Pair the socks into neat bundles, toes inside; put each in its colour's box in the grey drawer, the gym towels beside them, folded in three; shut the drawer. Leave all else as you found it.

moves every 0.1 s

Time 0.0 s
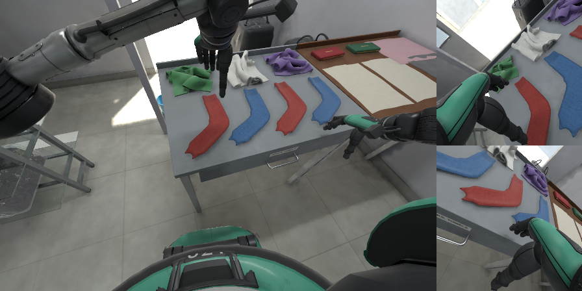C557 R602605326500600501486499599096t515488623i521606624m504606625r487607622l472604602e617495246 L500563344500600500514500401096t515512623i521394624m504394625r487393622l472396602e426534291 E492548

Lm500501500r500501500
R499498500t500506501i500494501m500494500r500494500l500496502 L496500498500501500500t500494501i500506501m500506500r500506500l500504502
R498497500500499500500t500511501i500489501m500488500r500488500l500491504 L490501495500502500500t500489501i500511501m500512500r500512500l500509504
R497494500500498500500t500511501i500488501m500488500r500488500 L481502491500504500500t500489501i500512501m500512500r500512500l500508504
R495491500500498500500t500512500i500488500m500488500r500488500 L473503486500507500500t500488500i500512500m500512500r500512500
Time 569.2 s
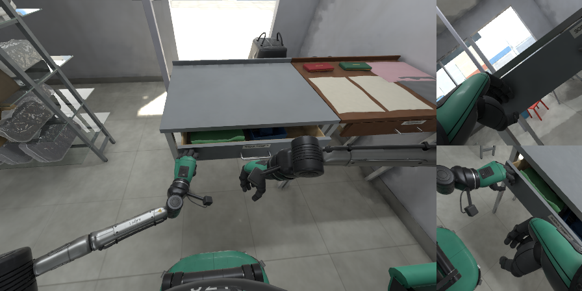C551 R525613298497595468454527585025t515527624i521566625m504567625r487567622l472569609e617534270 L476639342508571570492571430025t515473624i521433625m504434625r487432622l472431609e405591245 E495542

L498498522r501501500
L498498521
L498499519
L498499518
L498498516
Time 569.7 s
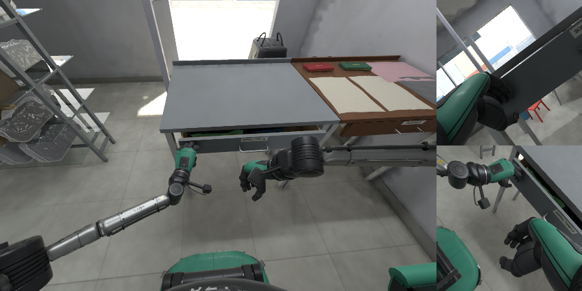C551 R525613298497595468454527585025t515527624i521566625m504567625r487567622l472569609e617534270 L475639351508571570492571430024t515473624i521433625m504434625r488433622l472431609e409591249 E495542

L499498514e503496510
L499499512
L499499510
L499499507
L499499505
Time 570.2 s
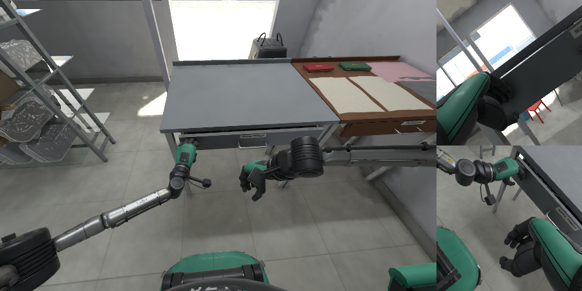C551 R525613298497595468454527585025t515527624i521566625m504567625r487567622l472569609e617534270 L474639356508571570492571430025t515473624i521433625m504433625r488433622l472431609e410590253 E495542

hold
L500499503
hold
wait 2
L500499504m500494501
L499498506
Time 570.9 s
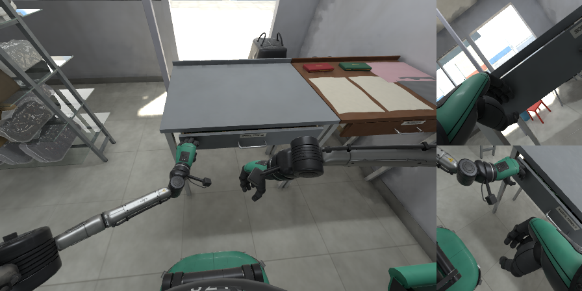C551 R525613298497595468454527585025t515527624i521566625m504567625r487567622l472569609e617534270 L474639357508571570492571430025t515473624i521433625m504434625r488433622l472431609e410590253 E495542

L499498508
L500498508
L500498508
L499499508
L499499508
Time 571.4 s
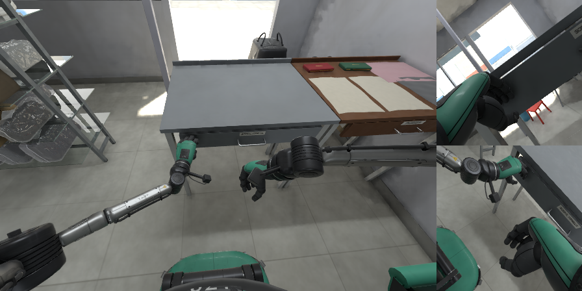C551 R525613298497595468454527585025t515527624i521566625m504567625r487567622l472569609e617534270 L474639360508571570492571430024t515473624i521433625m504434625r488433622l472431609e412590255 E495542

L499499507m499494502
L499498507
L499498508
L499498508
L499498508
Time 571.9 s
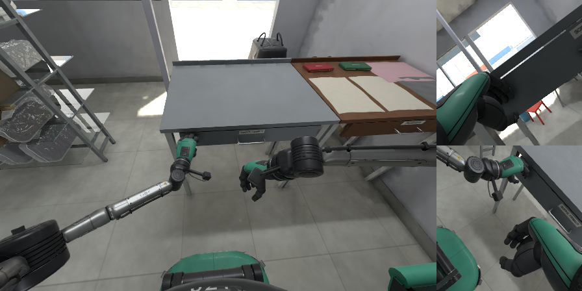C551 R525613298497595468454527585025t515527624i521566625m504567625r487567622l472569609e617534270 L474638363508571570492571430024t515473624i521433625m504434625r488433622l472431609e413590256 E495542

L499498508m500493502
L499499508
L498499510
L500500500m500489503r499498500
Lr499496500
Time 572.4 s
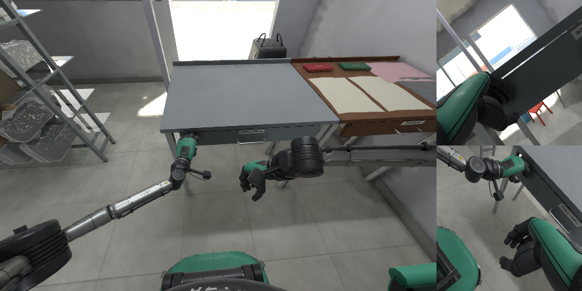C551 R525613298497595468454527585025t515527624i521566625m504567625r487567622l472569609e617534270 L474638363508570571492571430025t515473624i521433625m504433626r488434622l472431609e413590256 E495542

L500501501m499489502
Lr500499500
Lr500501500
Lr500501500
Rt500495500i500506500m500505500r500505500l500506500 L499499501t500505500i500495500m500487501r500496500l500495500
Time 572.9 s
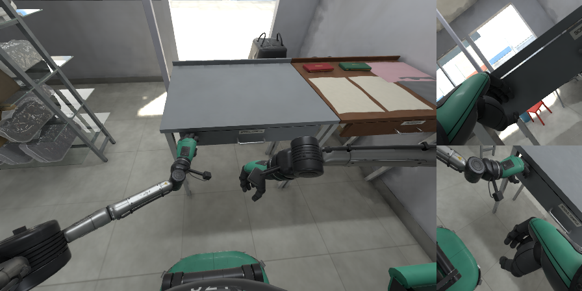C551 R525613298497595468454527585025t515527624i521566625m504567625r487567622l472569609e617534270 L474638363508570570492571430025t515473624i521433625m504433626r487433621l472431609e413590256 E495542

Rt500489500i500511500m500511500r500511500l500512500 L499499496499501501500t500510500i500490500m500480500r500490500l500489500
Rt500488500i500512500m500512500r500512500l500512500 L499498489t500512500i500488500m501477499r500488500l500488500
L500498480499501500500m500480498
L501498473498500500500m500492499
L501496467496500500500m500507500e483497485
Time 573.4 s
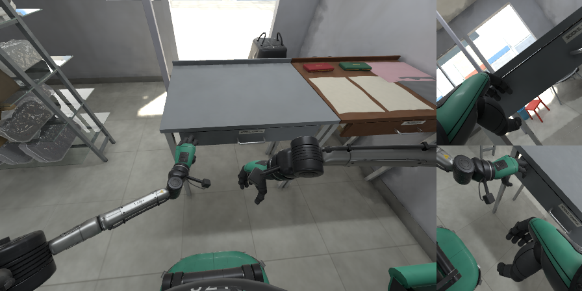C551 R525613298497595468454527585050t515515624i521579625m504579625r487580622l473582609e617534270 L474637353508572569491569428056t515485624i521421625m504409624r487421621l472419609e409590251 E495542

L500494464495500501500m500511501e481494485
L500492464495500501500m500510500e481493484
L500489464494500501500m500505500e482493485
L499487465494500501500e482492486
L499486468494500501500e483491488
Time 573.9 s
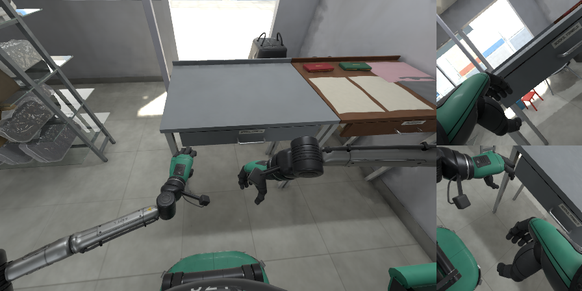C551 R525613298497595468454527585050t515514624i521579625m504579625r487580622l473582609e617534270 L474632333507579561490562422050t515486624i521421625m504420625r487421621l472419609e399586243 E495542

L499486473495500500500
L499487478496501500500
L500490484497501501500
L500494491498500501500
L500498496
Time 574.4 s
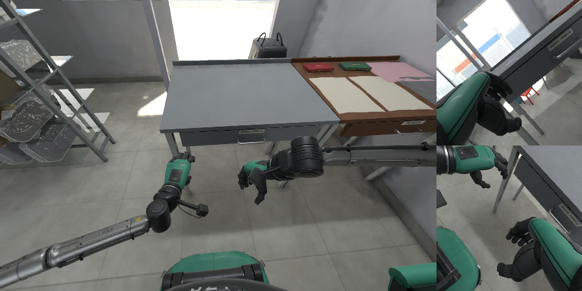C551 R525613298497595468454527585050t515514624i521579625m504579625r487580622l473582609e617534270 L474627324507582556489557418050t515486624i521421625m504420625r487421621l472419609e394583239 E495542

L499499499
hold
hold
hold
hold
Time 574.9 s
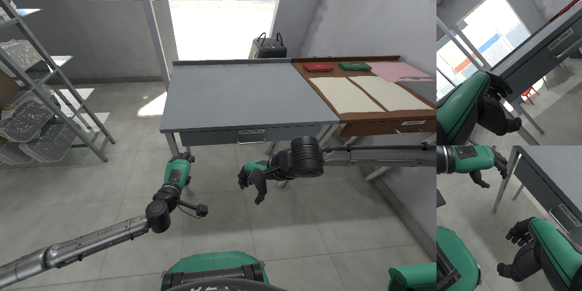C551 R525613298497595468454527585050t515514624i521579625m504579625r487580622l473582609e617534270 L474627324507582556489557418050t515486624i521421625m504420625r487421621l472419609e393583239 E495542

hold
hold
hold
hold
hold
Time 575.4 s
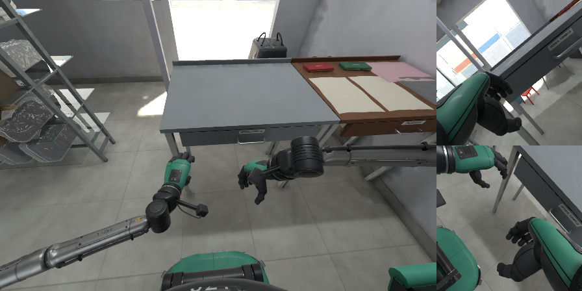C551 R525613298497595468454527585050t515514624i521579625m504579625r487580622l473582609e617534270 L474627324507582556489557418050t515486624i521421625m504420625r487421621l472419609e393583239 E495542

done
